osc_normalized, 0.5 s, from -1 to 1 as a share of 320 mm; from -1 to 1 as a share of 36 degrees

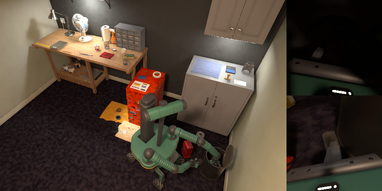R 419 349 33, 21 73 -65, 97 -10 21, 0. L 572 377 93, 7 -5 -100, -62 -79 0, 57. Base. Camera 651 -881 2227, -50 51 -70, 71 70 0

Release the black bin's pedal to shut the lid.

[0.000, 0.000, 0.000, 0.000, 0.000, 0.000, 1.00, 0.001, 0.000, -0.021, -0.009, 0.008, 0.004, -0.43, 0.000, 0.000, 0.000]
